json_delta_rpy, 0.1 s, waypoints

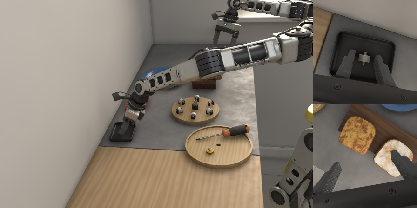R 545 26 1020, 4 34 -94, 99 -12 0, 100. L 493 652 885, 36 35 -87, 70 -72 0, 38. Base. Camera -562 1263 1686, 69 -52 -50, -63 -77 -7

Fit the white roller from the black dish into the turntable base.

{"right": {"position": {"x": 0.1, "y": 0.0, "z": -0.1}, "rotation": {"roll": -0.2, "pitch": 0.1, "yaw": 0.2}}, "left": {"position": {"x": 1.5, "y": 0.9, "z": -2.6}, "rotation": {"roll": 0.0, "pitch": 0.0, "yaw": -0.1}}}
